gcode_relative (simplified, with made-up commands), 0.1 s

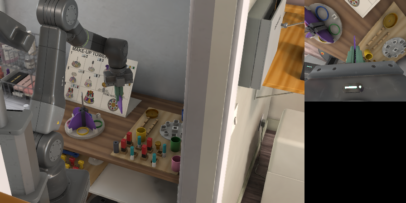R 487 -192 164, 0 0 -100, 38 -92 0, 3. Base. Camera -1002 -455 1126, 84 7 -55, 9 -100 1

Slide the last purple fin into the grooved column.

G91 G1 X2.8 Y7.3 Z2.9 A0.4 B0.3 C-3.6 S0.0
